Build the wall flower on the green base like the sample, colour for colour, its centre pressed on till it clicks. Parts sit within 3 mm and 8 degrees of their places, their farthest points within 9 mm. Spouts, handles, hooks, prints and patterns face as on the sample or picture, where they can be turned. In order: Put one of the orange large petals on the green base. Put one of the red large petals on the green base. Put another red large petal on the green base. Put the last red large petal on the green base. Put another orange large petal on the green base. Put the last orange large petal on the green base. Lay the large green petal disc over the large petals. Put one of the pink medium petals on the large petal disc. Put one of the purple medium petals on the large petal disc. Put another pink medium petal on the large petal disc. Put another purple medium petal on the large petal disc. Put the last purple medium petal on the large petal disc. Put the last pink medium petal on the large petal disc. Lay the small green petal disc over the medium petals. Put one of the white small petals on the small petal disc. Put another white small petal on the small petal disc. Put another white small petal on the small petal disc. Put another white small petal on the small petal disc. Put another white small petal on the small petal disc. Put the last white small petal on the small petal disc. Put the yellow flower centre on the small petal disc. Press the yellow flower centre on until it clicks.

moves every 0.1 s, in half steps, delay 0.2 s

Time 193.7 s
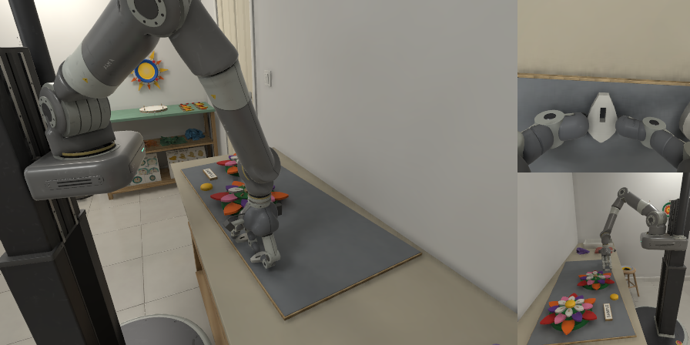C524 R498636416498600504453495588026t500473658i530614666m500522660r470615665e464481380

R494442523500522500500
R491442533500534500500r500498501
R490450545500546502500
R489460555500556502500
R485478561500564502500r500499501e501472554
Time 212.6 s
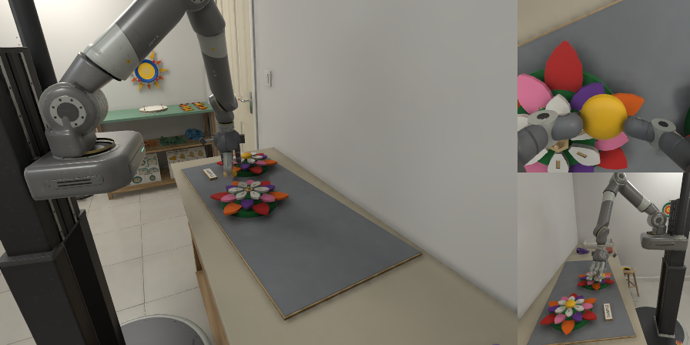C524 R477614508500600507496493600041t500467658i530607670m500531660r470607670e463468442

R555500463i500502499r500502499
R540500473i500502498r500502499
R523500484i500502498r500502499
R511500493r500502499
R504500500498500498500i500502499r500502499
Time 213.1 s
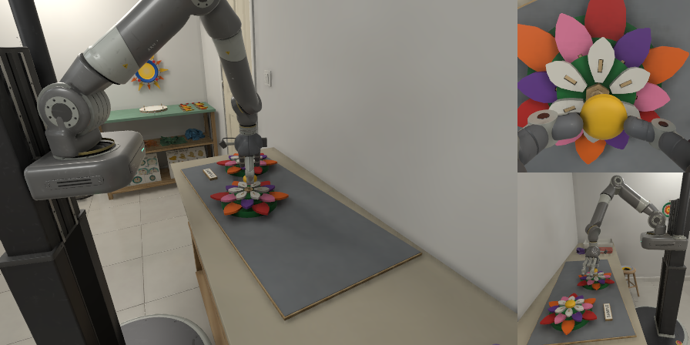C524 R491614498499600507496493600041t500467658i530610668m500531660r470611668e467471433

R500500500i500502499m500498500r500501499
Rr500501499
hold
Ri500501499
R496502500i500502499r500502499
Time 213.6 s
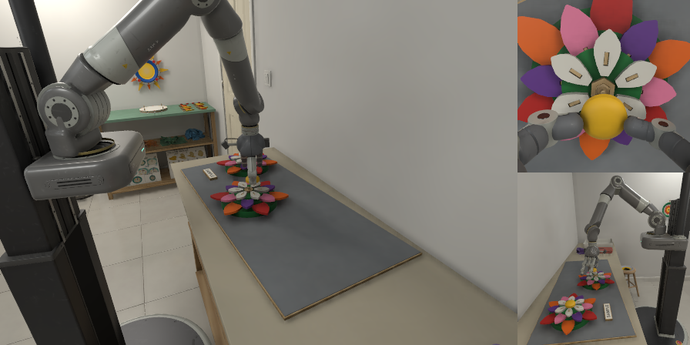C524 R491614498500600506496494600041t500467658i530612667m500531660r470613666e467470434

R490506499i500503498r500502498
R486512499t500501499i500503498r500503498
R486518499i500502498m500498499r500503498
R486522499i500502498r500503498
R488520499i500502498r500501499
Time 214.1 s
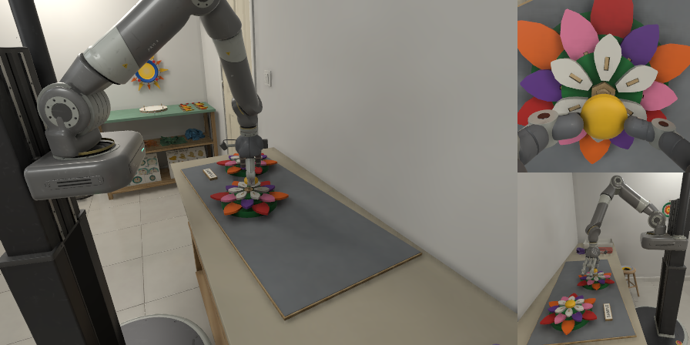C524 R489617498500600506496494600041t500467658i530616664m500531661r470617664e467471436

R494514499r500502498
R498510500i500500501m500497499r500500499
R500508500i500498502r500498502
R500506498t500502499i500496503r500497503
R500504500i500500499r500496503
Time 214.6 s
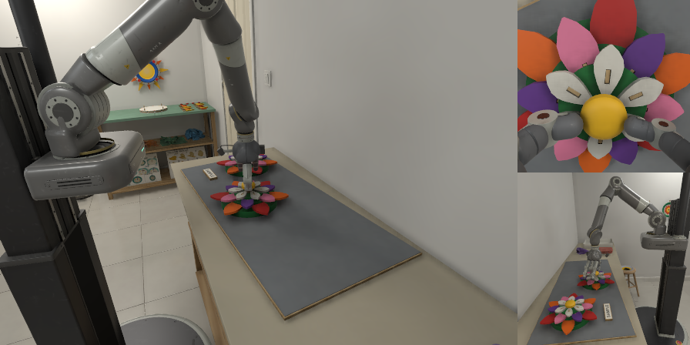C524 R487621498500600506496494600041t500467658i530618663m500531660r470618663e468473438

Ri500505496r500501499
R500504500i500507495r500502498
R498502500i500505496r500499501
R498504500r500496503
R500506500
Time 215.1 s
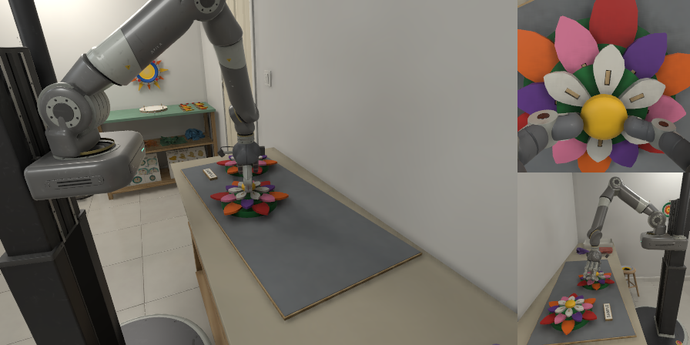C524 R487622498500600506496494600041t500467658i530616665m500531660r470617664e469473438

Ri500498502r500499500
Ri500496503r500499500
Ri500497502m500496499r500498501
Rr500497502
Rt500502500m500497499
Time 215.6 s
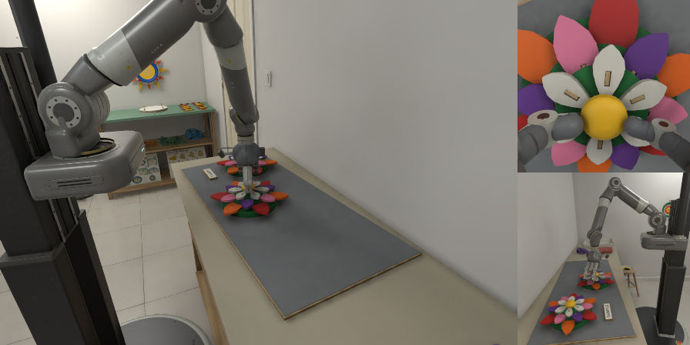C524 R487623498500600506496494600041t500467657i530614666m500531660r470611667e469474439

Rt500501500m500499500r500501500
Rt500499500m500501500r500502499
Rt500497500m500502500
Rt500496500m500504500
Rt500495503i500502499m500505503r500502498
Ri500506496r500507495
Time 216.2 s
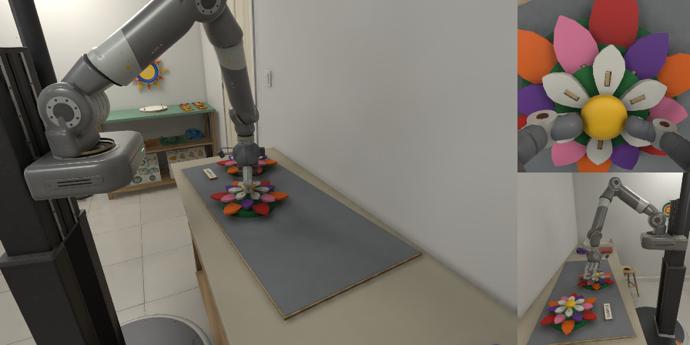C524 R487623498500600506496494600046t500464657i530614666m500534661r470612667e469474439

Ri500507494r500509493
Ri500506494r500508493
Rr500505495
Ri500506494r500504496
Rt500500501
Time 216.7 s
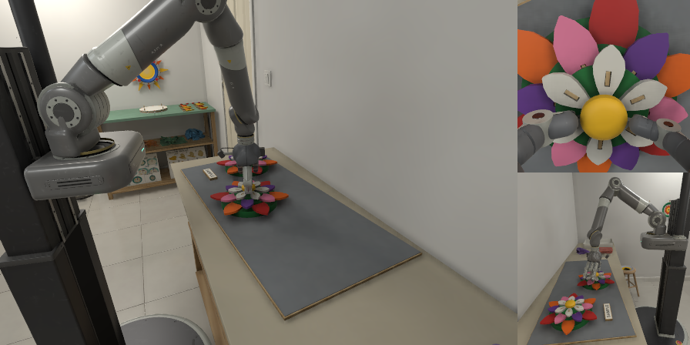C524 R487623498500600506496494600052t500461661i530618663m500537663r470622659e469474439

hold
R500496500
R500492500t500501498i500506494m500498498r500501500
R500490500t500502499i500505495m500496499r500499501
R498492502498500500500t500503497i500506494m500497497r500500501
R498490502496500500500t500511497m500489498
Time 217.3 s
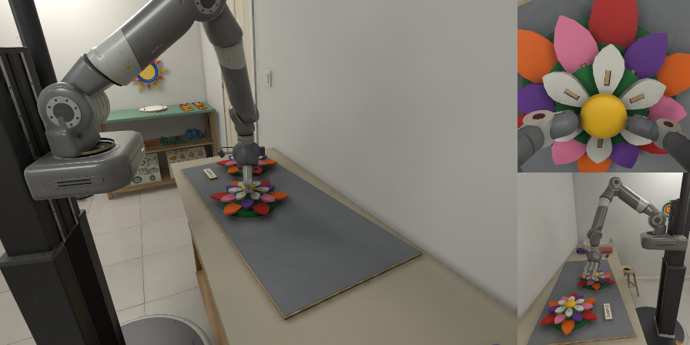C524 R487621498500600506496494600051t500462661i530619662m500536662r470626656e468473438

R500488502494500501500
R500490500m500488499
R500494500t500507500m500495500
Rt500504501m500495500
Rm500496500
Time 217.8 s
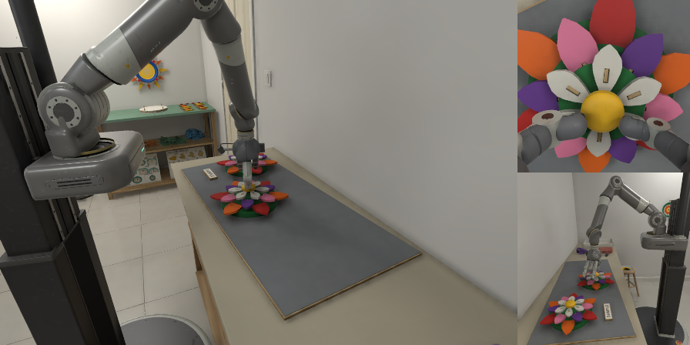C524 R487619498500600503496497600027t500472657i530619662m500523660r470623659e467472439

Rt500502500
Rt500504499
Rt500501499m500498499
R500502500t500503498i500503497m500494497r500499501
Rt500500499i500506495m500499500r500502498
R500502500t500503499i500504497m500496499r500499500
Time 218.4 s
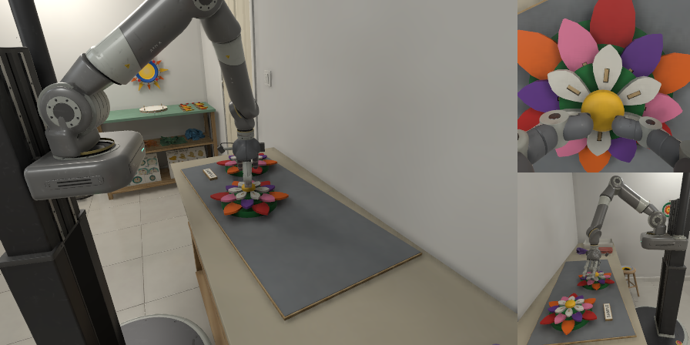C524 R487619498500600503496497600017t500477658i530619662m500518659r470623659e467472439

R500504500t500501501i500505496m500503502r500502498
R500508500i500503497r500504496
R500510500r500505496
R500510500i500503498r500505496
R500512500i500504496m500501500
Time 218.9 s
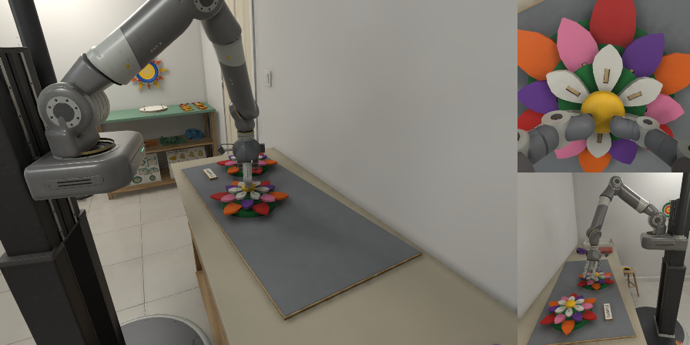C524 R487620498500600502496498600015t500479657i530622660m500518660r470622660e468473440

R500518500i500502498r500501499
R498522502i500501499m500501501r500501499
R498524502t500499502
R498528502t500501501i500497502m500497500r500500499
R498532502t500504501i500493506m500493499r500496503
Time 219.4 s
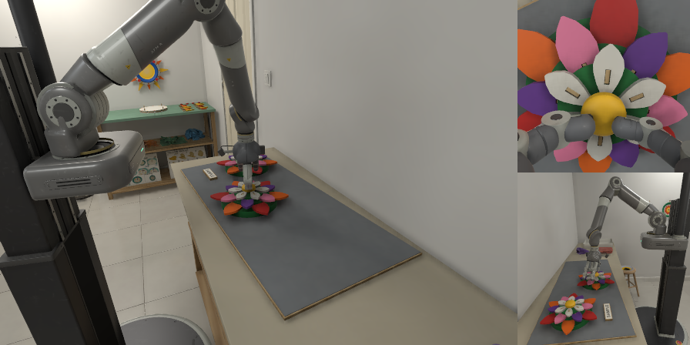C524 R487621498501600503496497600016t500479655i530625657m500518658r470623658e468473441

R498534500t500506500i500493506m500490498r500493506
R500534500i500492506r500493505
R498534502t500505502i500492506r500495504
Ri500492506r500495503
Ri500492505m500494502r500493504
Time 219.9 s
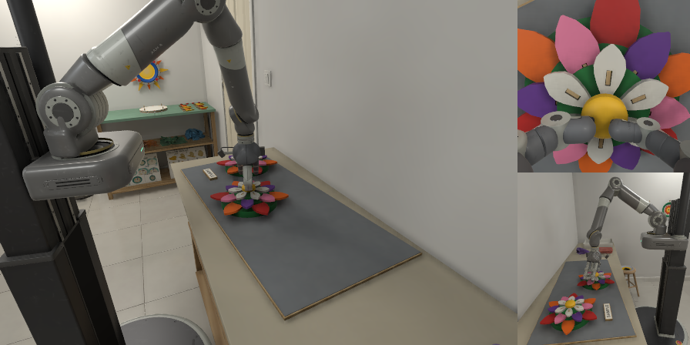C524 R487622498501600503496497600012t500480652i530616664m500515654r470613667e469474441

Ri500492505
R498530504i500492505r500493504
R498524504i500492505r500493504
R498518504i500492504r500493504
R498506502
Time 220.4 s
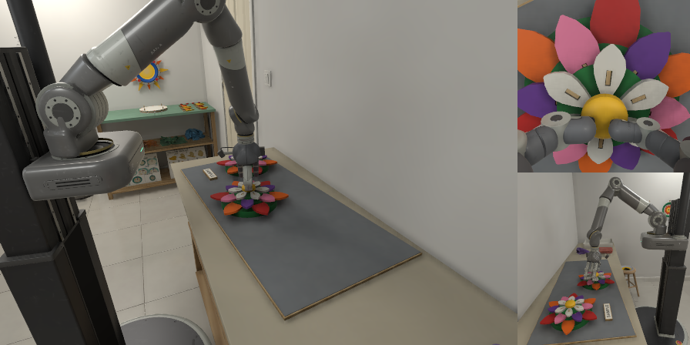C524 R487622498501600503496497600011t500480652i530604672m500515654r470604672e469474441

R498496502i500498501
R498490502t500497504i500507496m500504503r500506497
R500486502t500486505i500517490m500517505r500515491
R500488500t500480505i500516490m500524506r500524483
R500492500t500482503i500516489m500520504
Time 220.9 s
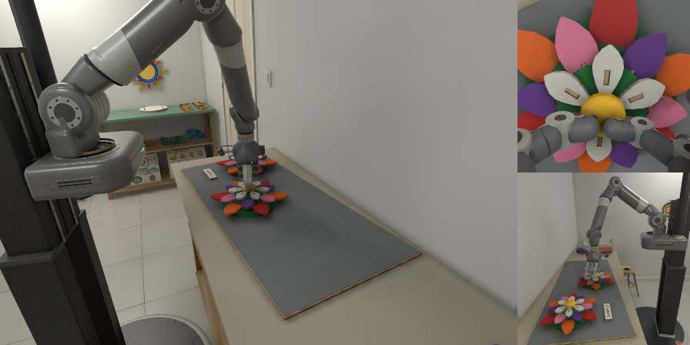C524 R487620498500600503496498600013t500479657i530604671m500516658r470605672e467472440

Rt500489502i500514489m500512502r500512490
Ri500510492
hold
R500502500
R500504500
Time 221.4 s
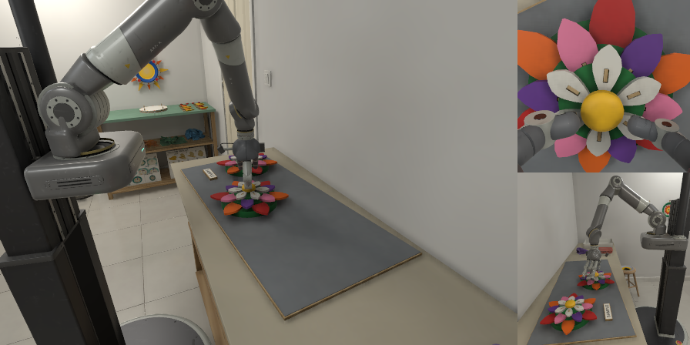C524 R487619498500600503496497600050t500462660i530624657m500536662r470624657e467472439

R500506500
R500508500
R500510500
R500512500
R500514500e510512497
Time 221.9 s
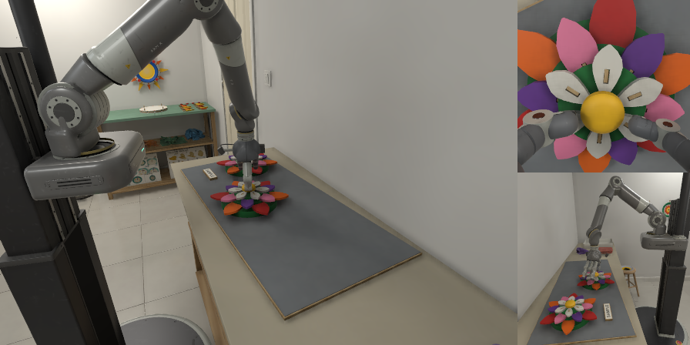C524 R487620498500600503496498600051t500462660i530624657m500536662r470624657e468473440

R500512500e510510497
R502508498t500505497m500496498e504506502
R500506500t500506497m500495498
Rt500505498
R500502500t500498500m500496499
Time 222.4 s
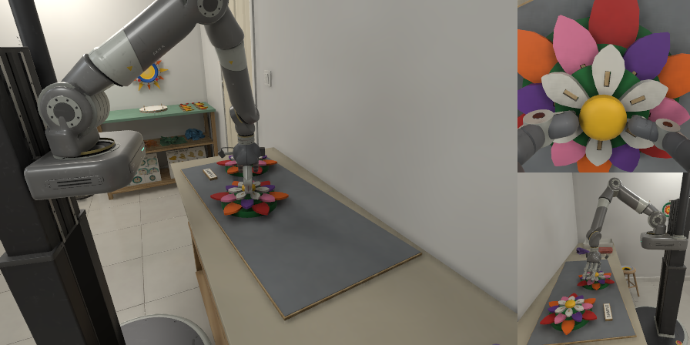C524 R487624498500600503496497600045t500465659i530624657m500533661r470624657e469475440

Rt500500501i500499501m500495498r500499501
Rt500501500i500494505r500495505
Rt500503499i500493506r500493506
Ri500493506m500496499r500493506
Ri500494505r500496503
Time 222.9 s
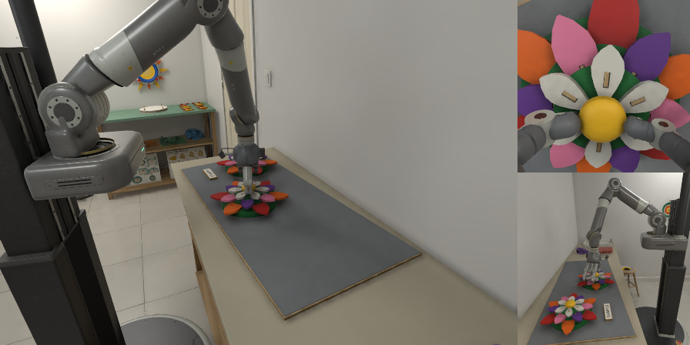C524 R487624498500600503496497600043t500464658i530619662m500531660r470619662e469475441

Ri500496503r500496503
Ri500499501
Rr500497502
hold
Ri500502499r500498501
R500498500
R500494500
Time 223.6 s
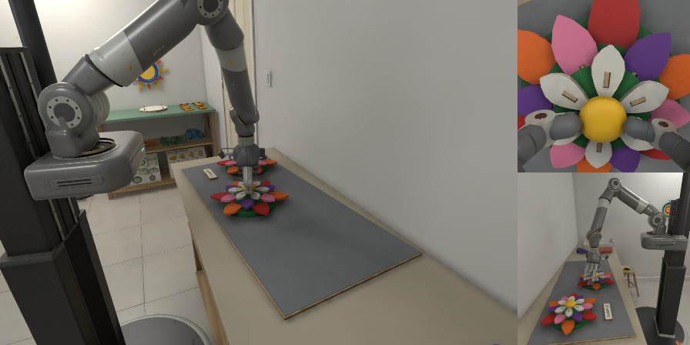C524 R487624498500600503496497600043t500465658i530616664m500531660r470613666e469475441

R500494500
R500496500t500504498m500495499
Rm500494499
hold
R500498500r500499501
Ri500501499
Rt500503499m500496498
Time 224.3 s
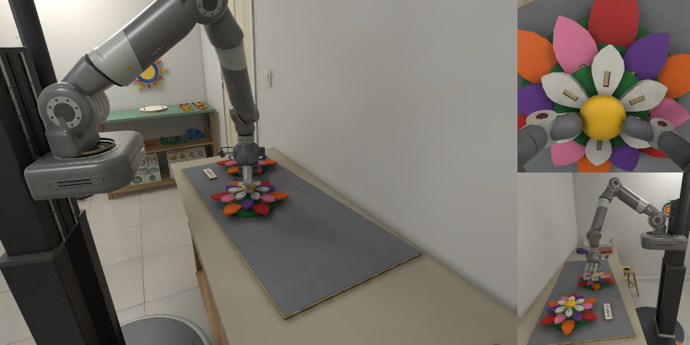C524 R487623498500600503496497600041t500466658i530615665m500530661r470612667e469474440

R500500500t500501500i500501500m500499500
R500504500t500499500m500501500r500501499
Rt500498500m500502500
Rt500496501m500504500
Rt500495503m500505501
R500500498t500494507i500504497m500508506r500506496
R500496498t500497504i500506495m500506506r500509494
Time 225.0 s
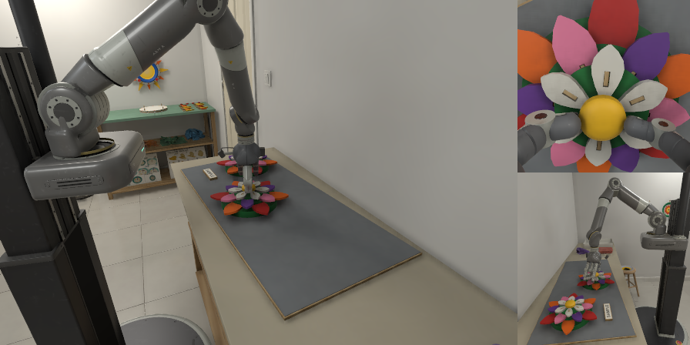C524 R487623498500600503496497600046t500463658i530616664m500532661r470613666e469475440

R500490500i500506495m500503504r500509493
R500478500t500501500i500505496r500506495
R498468500t500499503m500502504
R496460498t500491512m500511512r500502498
R494456495t500489511m500511511
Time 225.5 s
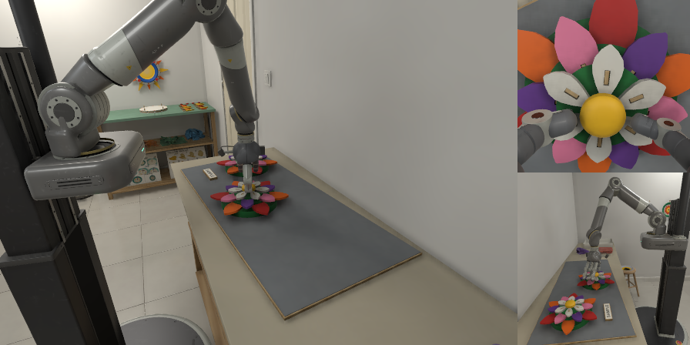C524 R487619498500600503496497600057t500459664i530624658m500540667r470623658e467472439

R489450491r500501499
R483446485i500500499
R474446480
R466448477i500501499
R460452473t500499500
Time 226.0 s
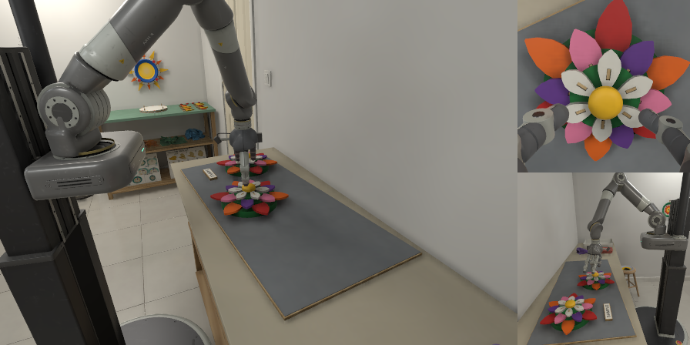C524 R483605495501600503496497600080t500447676i530623658m500551678r470624657e459461432

R457456469t500499500
R457462467
R459468471
R470478478
R481486486
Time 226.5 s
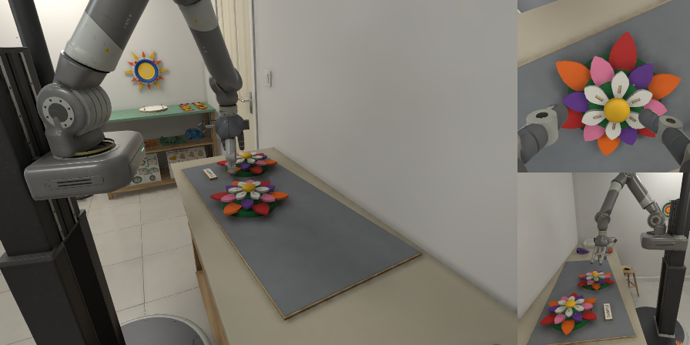C524 R471593487501600503496497600080t500447676i530625657m500551678r470624657e445450425

R491494493
hold
hold
hold
hold
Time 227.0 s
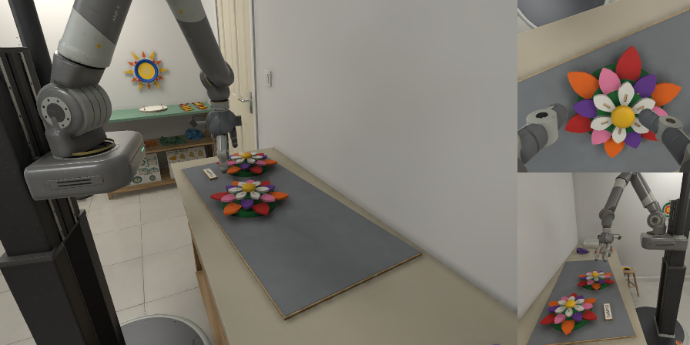C524 R469591485500600503496497600080t500447676i530625657m500551678r470624657e442448424

hold
hold
hold
hold
hold
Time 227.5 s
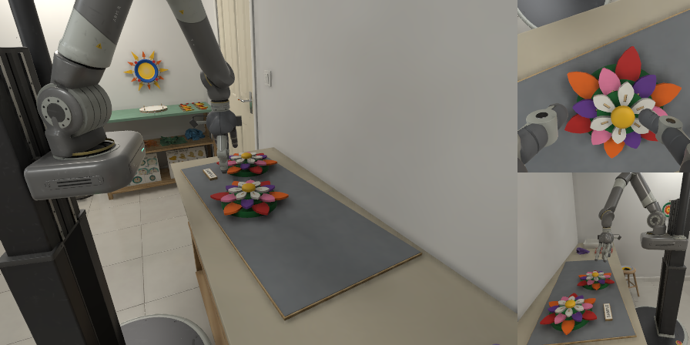C524 R469591485500600503496497600080t500447676i530625657m500551678r470624657e442448424

hold
hold
hold
